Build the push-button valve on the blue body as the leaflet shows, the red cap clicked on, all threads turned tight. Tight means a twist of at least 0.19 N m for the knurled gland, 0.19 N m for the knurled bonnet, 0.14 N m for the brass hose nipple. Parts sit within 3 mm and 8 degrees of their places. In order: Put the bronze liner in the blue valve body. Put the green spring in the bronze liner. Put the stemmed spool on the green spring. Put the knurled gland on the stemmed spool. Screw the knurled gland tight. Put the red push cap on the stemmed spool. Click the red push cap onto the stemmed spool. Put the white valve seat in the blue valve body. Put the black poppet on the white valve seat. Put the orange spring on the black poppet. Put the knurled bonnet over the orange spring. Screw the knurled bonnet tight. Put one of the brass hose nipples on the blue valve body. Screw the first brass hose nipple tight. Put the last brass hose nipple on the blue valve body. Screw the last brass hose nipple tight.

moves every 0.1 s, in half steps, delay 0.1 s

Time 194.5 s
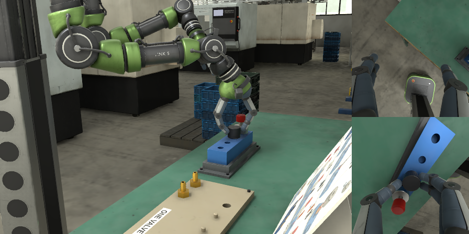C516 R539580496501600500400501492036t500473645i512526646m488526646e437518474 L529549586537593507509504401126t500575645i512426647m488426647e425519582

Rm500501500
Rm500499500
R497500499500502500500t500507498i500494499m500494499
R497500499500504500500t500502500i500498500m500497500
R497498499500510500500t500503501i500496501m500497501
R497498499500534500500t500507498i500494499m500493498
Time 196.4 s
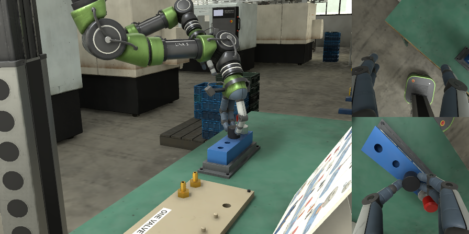C516 R539580496500600500467500594028t500477644i512522646m488523646e452514482 L529549586537593507509504401126t500575645i512426647m488426647e425519582

Ri500489497
R499496498
Rt500515495m500487496
Rt500514495i500490497
Rt500513496m500488496
hold
Rt500511497i500492498m500490497
R497496499500496500500t500505499i500496499m500496499
R497496499500486500500t500499500i500501500m500501500
R500498500500452500500t500498500i500502500m500502500
R500498500500410500500t500497500i500503500m500503500
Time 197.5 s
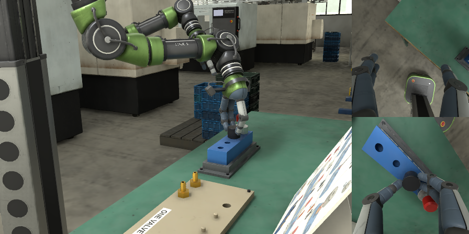C516 R539580496500600500462500593031t500476645i512524647m488524647e451514481 L529549586537593507509504401126t500575645i512426647m488426647e425519582

R498498501500378500500m500502500
R496498499502366499500
R497498499501368497500m500501500
R499500498501374497500t500499500i500501500
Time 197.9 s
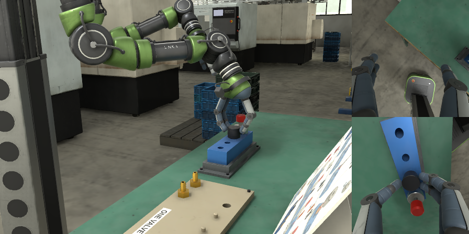C516 R539580496499600500411499546036t500473645i512526647m488526647e441517476 L529549586537593507509504401126t500575645i512426647m488426647e425519582

R500498500501400496500
R502498499501440496500
R500498500499476498500
Rt500499500
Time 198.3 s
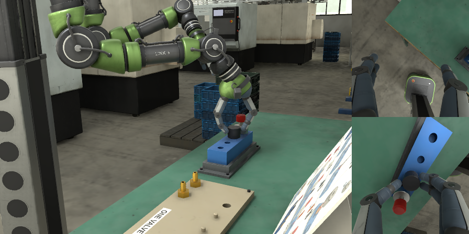C516 R539580496501600500400501493037t500473645i512527647m488527647e437518474 L529549586537593507509504401126t500575645i512426647m488426647e425519582

hold
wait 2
R497500499
R496502499
hold
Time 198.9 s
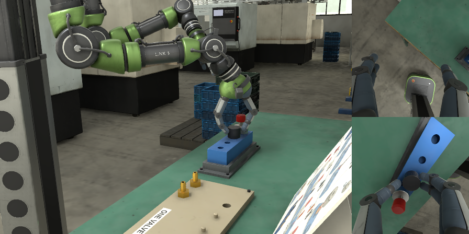C516 R539580496501600500400501493038t500472645i512527647m488527647e438518474 L529549586537593507509504401126t500575645i512426647m488426647e425519582

hold
hold
Rt500503501i500496500m500496500
R499498498500502500500t500504501i500495500
R499498498500508500500t500504500m500496500
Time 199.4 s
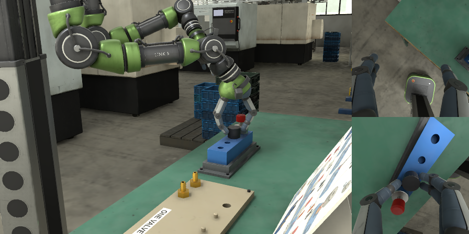C516 R539580496500600500400500493034t500474646i512525647m488525647e437518474 L529549586537593507509504401126t500575645i512426647m488426647e425519582

R499498498500518500500t500507498i500495499m500494499
R497498499500552500500t500513495i500490497m500489497
R497500499500588500500t500514495i500489496m500488496
R497498499500616500500t500511496i500491497m500490497
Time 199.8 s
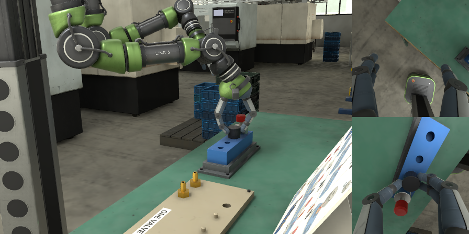C516 R539580496500600500402500519029t500477645i512522646m488523646e439518475 L529549586537593507509504401126t500575645i512426647m488426647e425519582

R497498497500630500500t500512496m500490497
R497498497499636498500
R497498499499636498500t500513496i500491498m500489497
R497496499497600499500
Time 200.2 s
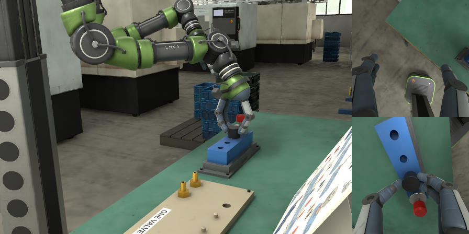C516 R539580496500600501445500584029t500477645i512522646m488523646e448515480 L529549586537593507509504401126t500575645i512426647m488426647e425519582

R499496498498556501500
hold
hold
Rt500511497m500489497
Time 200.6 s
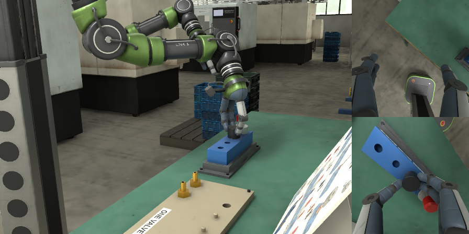C516 R539580496500600500467500595029t500477645i512522646m488523646e452514482 L529549586537593507509504401126t500575645i512426647m488426647e425519582

Rt500509498i500492498m500491498
R499498498500494500500t500504499i500497499m500496499
R499498498500486500500t500499500i500501500m500501500
R499498498502450499500t500498500i500502500m500502500
R497498499502410499500t500497500i500503500m500503500
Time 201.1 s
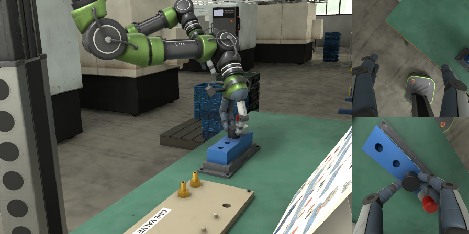C516 R539580496500600500462500593031t500476645i512524647m488524647e451514481 L529549586537593507509504401126t500575645i512426647m488426647e425519582

R497500499500378500500
R498498501499368498500
R498498501499368498500t500499500i500501500
R498498501501374497500t500499500
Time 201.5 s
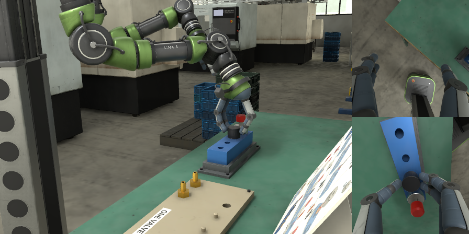C516 R539580496499600500411499546036t500473645i512526647m488527647e441517476 L529549586537593507509504401126t500575645i512426647m488426647e425519582

R500498500501400496500
R502498499501440496500t500499500
hold
hold
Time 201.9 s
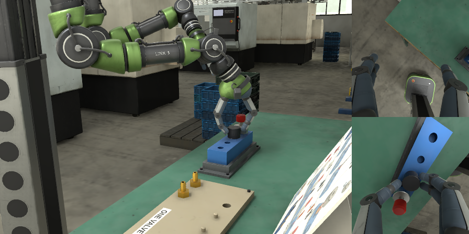C516 R539580496501600500400501495037t500472645i512527647m488527647e438518474 L529549586537593507509504401126t500575645i512426647m488426647e425519582

hold
hold
R497500499500502500500t500504501i500496500m500496500
R496500499
R496500499501508502500t500501500i500499500m500499500
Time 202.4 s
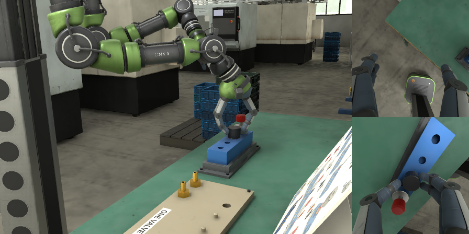C516 R539580496501600500400501493037t500472645i512526647m488526647e437518474 L529549586537593507509504401126t500575645i512426647m488426647e425519582

R497498499500518500500t500506498i500495499m500494499
R497500499500550500500t500512496i500491497m500490497
R497500499500584500500t500515494i500488496m500487496
R497498499500612500500t500515495
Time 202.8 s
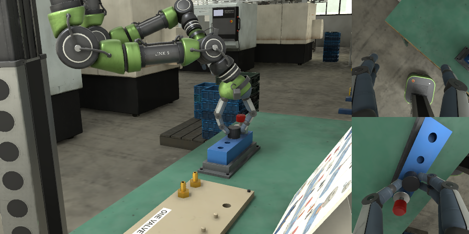C516 R539580496500600500401500511030t500476645i512522646m488523646e439518475 L529549586537593507509504401126t500575645i512426647m488426647e425519582

R497498497500628500500t500515495i500489497m500488496
R497498497500636500500t500516495i500488497m500487496
R497498499498636501500
R497496499497604499500
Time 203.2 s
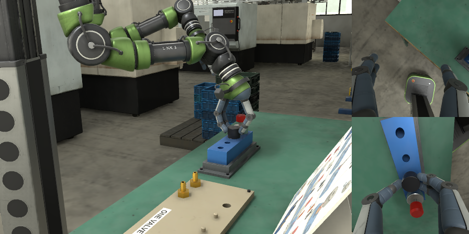C516 R539580496500600501428499569029t500476644i512522646m488522646e445516478 L529549586537593507509504401126t500575645i512426647m488426647e425519582

R497496499497560499500
hold
Rt500514496i500489497m500488497
Rt500513496
